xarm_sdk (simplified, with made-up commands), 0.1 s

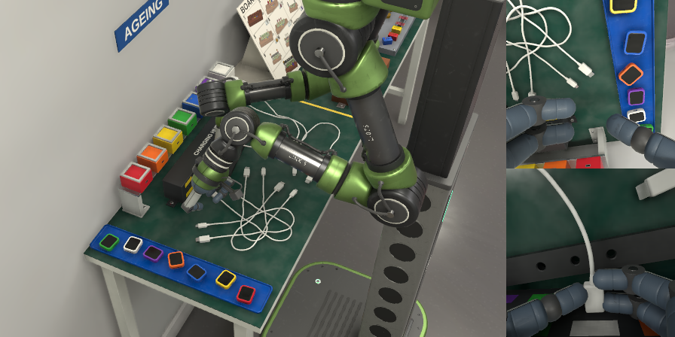R 425 -48 30, -2 -5 -100, -4 100 -5, 7, tips 0 -11 127, 12 11 128, -12 15 130. L 310 286 175, 19 -6 -98, 29 96 0, 25, tips 0 22 130, 12 -21 131, -12 -21 131. Base. Camera -216 1102 1292, 31 -62 -72, -90 -44 0
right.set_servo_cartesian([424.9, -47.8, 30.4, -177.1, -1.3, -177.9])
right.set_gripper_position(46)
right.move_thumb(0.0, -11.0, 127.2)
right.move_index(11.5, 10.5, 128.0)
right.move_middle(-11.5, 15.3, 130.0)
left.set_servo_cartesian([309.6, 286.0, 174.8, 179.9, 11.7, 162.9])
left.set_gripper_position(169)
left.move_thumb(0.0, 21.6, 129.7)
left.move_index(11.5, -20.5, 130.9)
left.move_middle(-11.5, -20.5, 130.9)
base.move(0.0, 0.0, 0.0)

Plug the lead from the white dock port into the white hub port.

right.set_servo_cartesian([432.4, -46.4, 30.8, -177.2, -0.8, -178.6])
right.set_gripper_position(0)
right.move_thumb(0.0, 5.8, 114.4)
right.move_index(11.5, -2.1, 121.8)
right.move_middle(-11.5, -1.5, 121.1)
left.set_servo_cartesian([312.7, 286.1, 173.8, 179.9, 11.5, 162.9])
left.set_gripper_position(171)
left.move_thumb(0.0, 21.8, 129.8)
left.move_index(11.5, -20.6, 131.1)
left.move_middle(-11.5, -20.6, 131.1)
base.move(0.2, 0.0, 0.0)
